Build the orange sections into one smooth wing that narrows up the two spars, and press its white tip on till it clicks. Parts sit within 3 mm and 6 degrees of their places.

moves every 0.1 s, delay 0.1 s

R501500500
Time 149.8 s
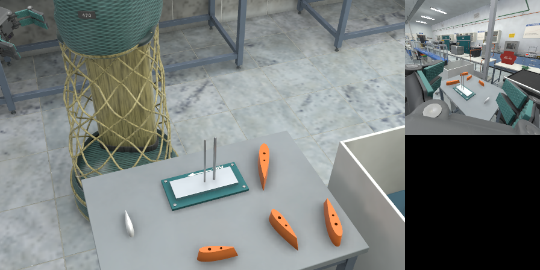C543 R385672530589507454454525415112e244612612

B500500503
B500500510
B500500521
B500500532
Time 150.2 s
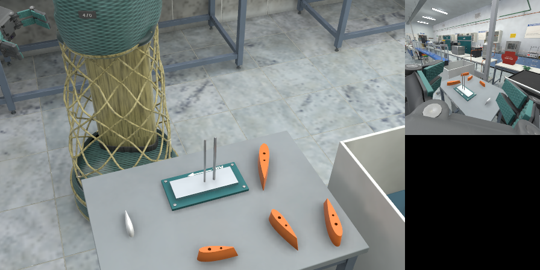C543 R389672530590507457457525413112e246612607

R502500499 B500500542
B500500551
R502500500 B500500559
B500500565
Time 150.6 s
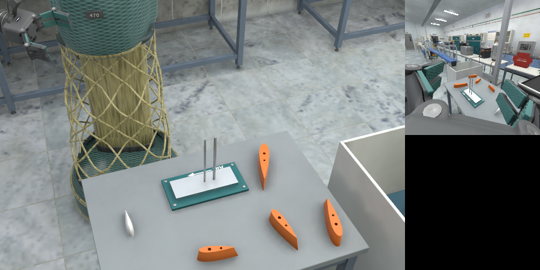C543 R411672530595507471470525408112e257612585

B500500571
B500500576
B500500579
R502500501 B500500580
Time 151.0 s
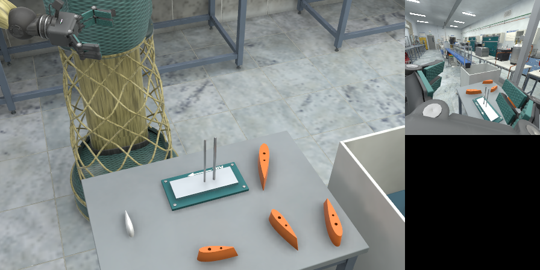C543 R443673535600507493491525403112e281612555

B500500580
B500500579
B500500576
B500500571
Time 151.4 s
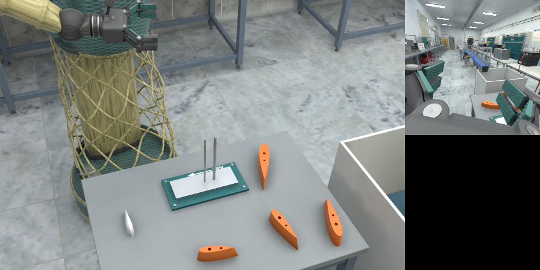C543 R474673548598507516514525404112e312612529

B500500565
R499499500 B500500559
B500500551
B500500542
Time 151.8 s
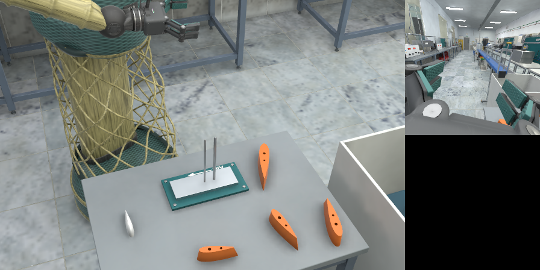C543 R495672563594507534531525408112e339612516

B500500532
R499500500 B500500522
B500500511
R498500500
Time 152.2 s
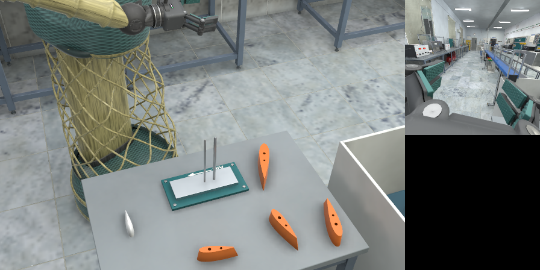C543 R503673570591507540538525411112e350612511

hold
hold
hold
R502501500500500501500
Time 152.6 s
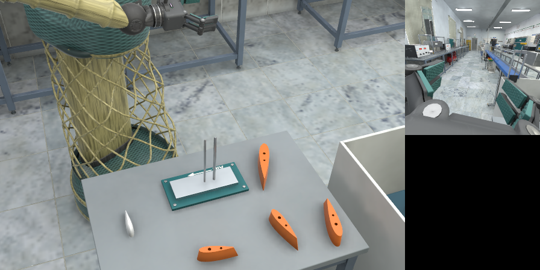C543 R502673570591507540538525411112e350612511

R508505497499500504500
R517511493499501507493
R527518488498502513500
R532524485498503517490
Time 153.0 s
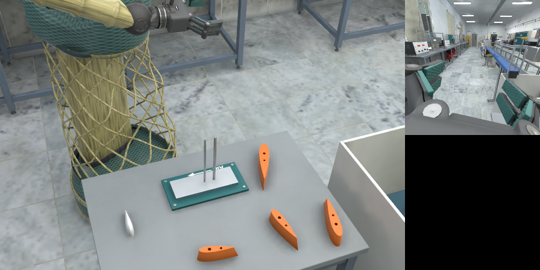C543 R509677566590517539534527410105e357608513

R530526485499503518500
R526526486500504519497
R522525485500506519500
R520524486500507519497
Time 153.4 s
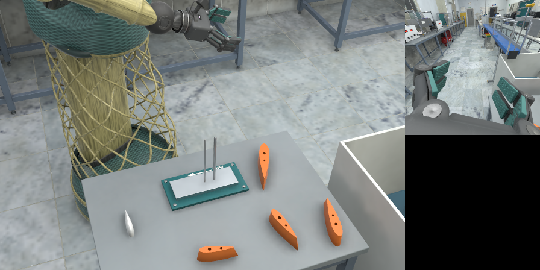C543 R520689560584542534520534408098e372605513

R518524487500507518500
R515524486500508517497
R513523486500509517500
R513522487499510517497
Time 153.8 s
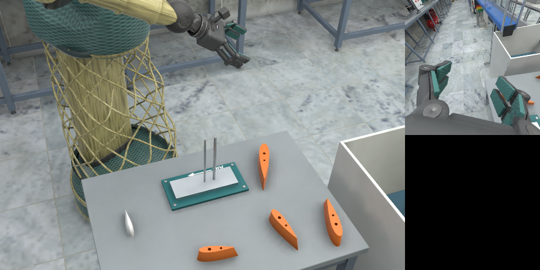C543 R527699554574563525500537407092e383606512

R512522487498511516500
R510522486498512515500
R508521485498513514500
R508520485497514514495
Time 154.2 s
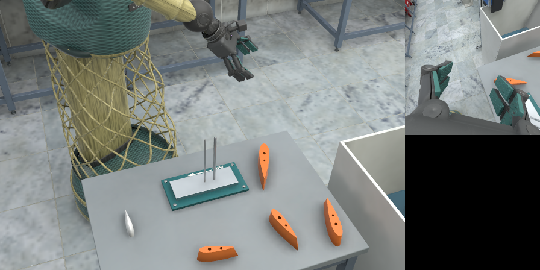C543 R532709548561579511476532408089e400597521

R507520486496514513500
R507519486496515512500
R506517486495516511500
R506516486494516510495
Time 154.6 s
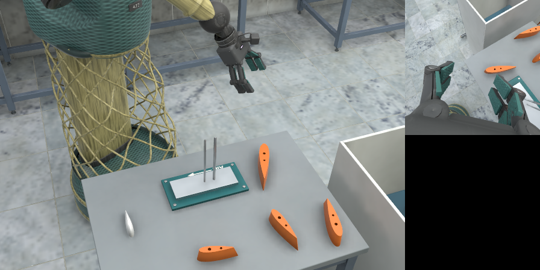C543 R535717541546589495451520415084e418588535

R506513487494516508500
R506512487494517507500
R505510486493517506500
R505509487492517506496
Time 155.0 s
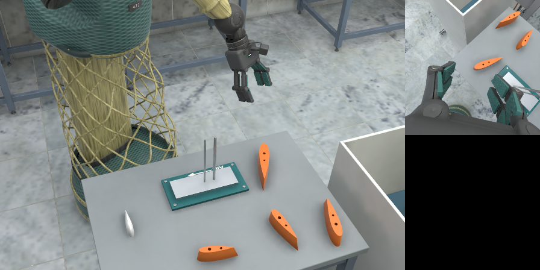C543 R537723535533592477430507429079e436583552

R505508489491517505500
R505508490491517503500
R505508491490517502497
R506509491490516501495
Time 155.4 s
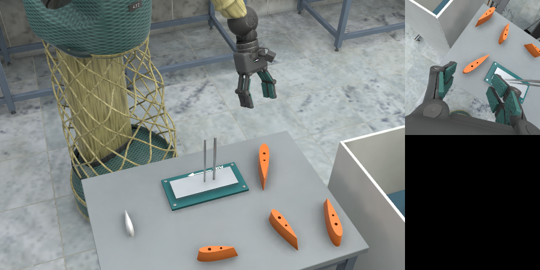C543 R539726530519589459414495449072e453583571

R506510492489516500500
R506510493489516499500e534515533
R506510495488515498500e527518516
R506511494488515496496e523520506
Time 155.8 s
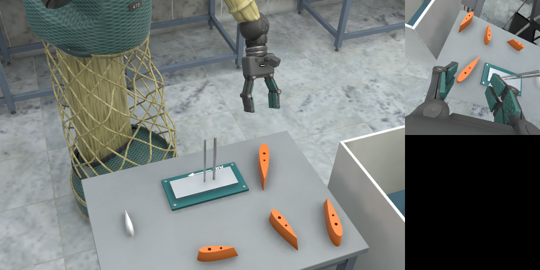C543 R542730527509581441405490472070e467590584

R506512495488514495500e522522503
R507511497487514495500e520523499
R507513499487513495500e520526495
R507517499487512494497e520530490
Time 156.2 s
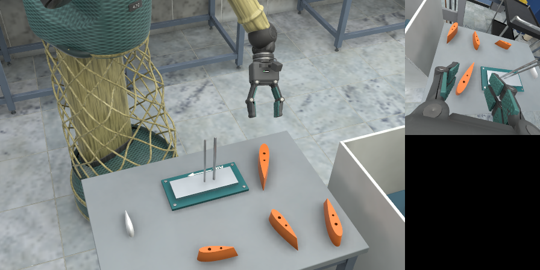C543 R545735525501568427400494494066e476600583

R505526496488512495500e521538482
R504535494489510496500e521545476
R502536494494506498500e514541472
R500529495e505530472
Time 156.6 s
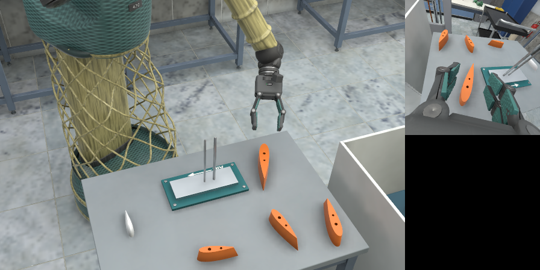C543 R547749523493557418400500508063e483617573

R498515497e500516482
Re500505494
R500499501
hold
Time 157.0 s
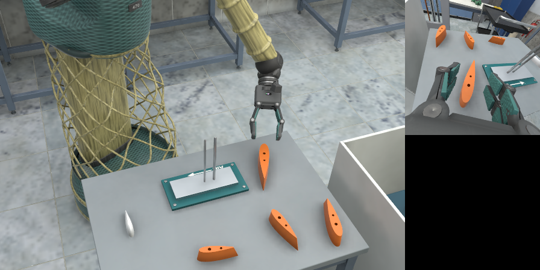C543 R547752522493557418400500508063e483620569

hold
hold
R499507497499500500500e498509487
R499515493e497518476
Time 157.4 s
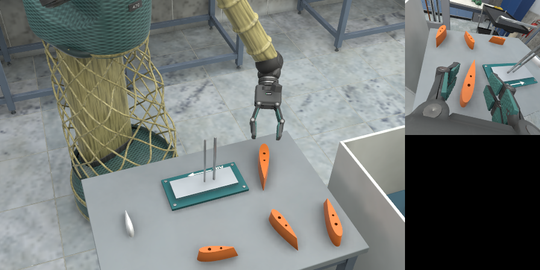C543 R547753522493557418400500508063e483622567

R498524488e500523479
R497528486
R497527489500500501500
R498523491
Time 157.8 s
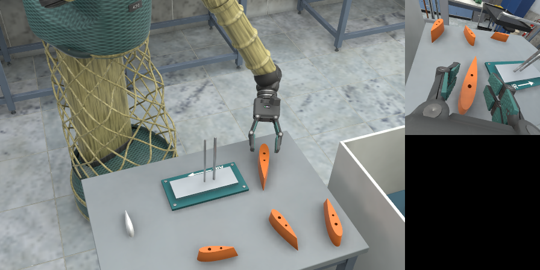C543 R546764517493556418400499509063e484632560

R499519492
R499514494
R500507498
hold
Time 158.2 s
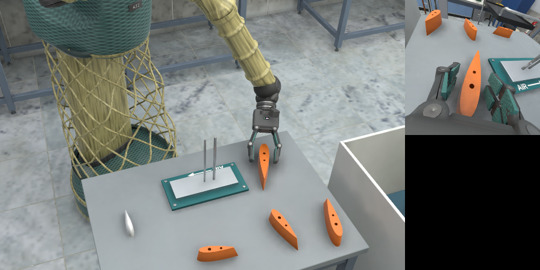C543 R546771514492556418400499509063e486637559

hold
R499500500500500500460
R499500500500500500460
R500500500500500500460
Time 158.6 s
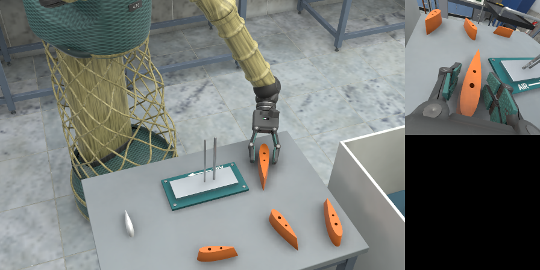C543 R546771514493556418400499508034e486637559

R500499500500500500465
hold
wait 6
R501499501
hold
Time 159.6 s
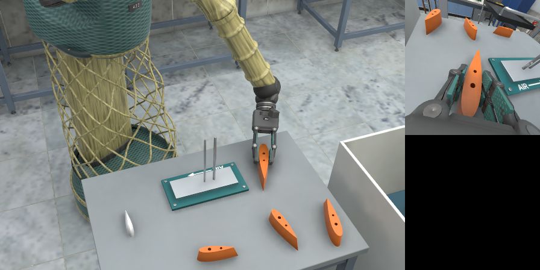C543 R546771514493557418400499508033e486637558

R500499501
hold
hold
R500488500
R500475500499501500500
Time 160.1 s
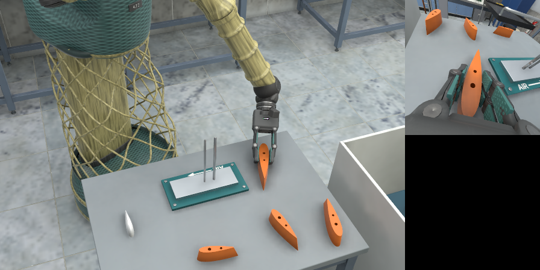C543 R546769514493556418400499508033e485636559

R500460495500505500500
R500451490500510500500
R500447484500515500500
R501447482500518500500
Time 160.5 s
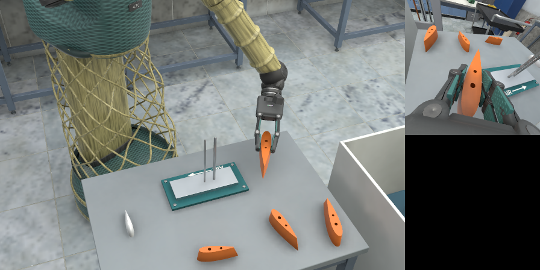C543 R546750510482556419402499521033e480625557

R500449481499519500500
R499451481499520500500
R496454481499520500500
R493457480500519500500e496496497
